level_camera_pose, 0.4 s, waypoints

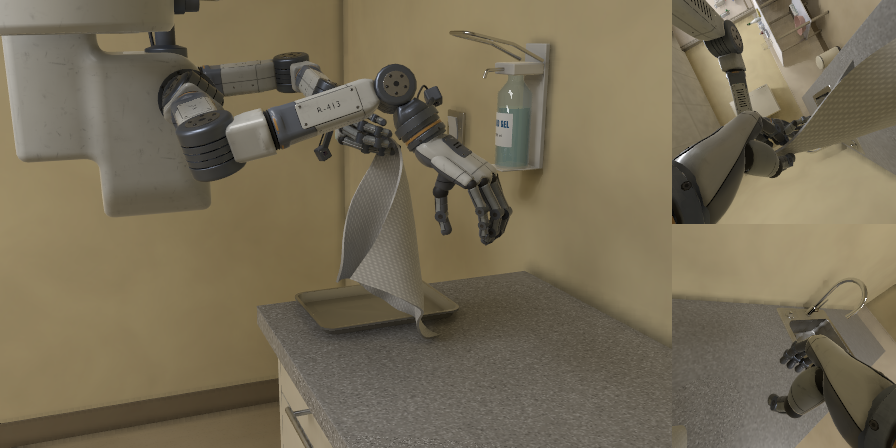R 184 273 992, 4 100 6, 88 0 -48, 50, tips 15 14 124, 21 79 125, 4 79 125, -12 80 122, -27 82 109. L 90 189 1218, 84 26 -48, 49 -1 87, 13, tips 18 -40 124, 22 -56 124, 4 -80 126, -12 -80 122, -27 -82 109. Camera 532, 0 26 97, 100 1 0
R546568498504600506588500452050t500500500i500500500m500500500r500500500l500500500 L523547555584526452549499587013t500500500i500500500m500500500r500500500l500500500

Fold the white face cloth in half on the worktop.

Rt500499500m500499500l500501500 L523547555584526452549499587000t501495499i499508497m500499500
